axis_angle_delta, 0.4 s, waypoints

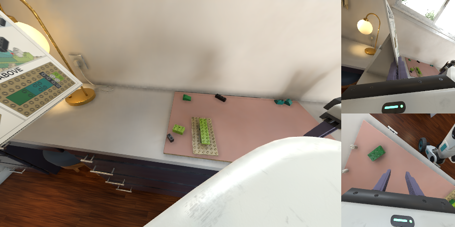R 86 -578 80, 0 0 -100, 22 98 0, 54. L 317 329 385, 66 -72 -22, -56 -66 50, 3. Base. Camera 140 -41 441, 61 -36 -71, -50 -86 0

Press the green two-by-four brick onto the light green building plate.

right position: -4.9 -5.7 0.0; rotation: 0.00 0.01 -1.00 33.4
left position: 0.0 0.0 0.1; rotation: -0.72 -0.69 0.08 0.7; gripper: 0.0
base: 0.0 0.0 0.0
